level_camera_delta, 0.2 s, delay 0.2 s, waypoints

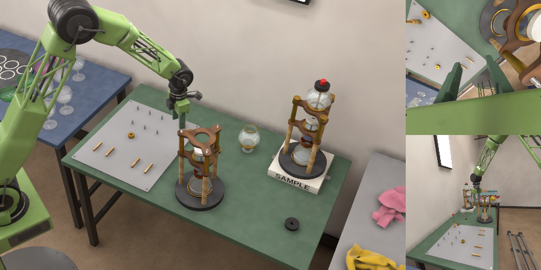R -52 1279 1394, 0 100 0, 46 0 -89, 51. Base. Camera 1556, 2 69 72, 100 -4 0

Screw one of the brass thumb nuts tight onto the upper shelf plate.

R440565551501468501500 B500500500
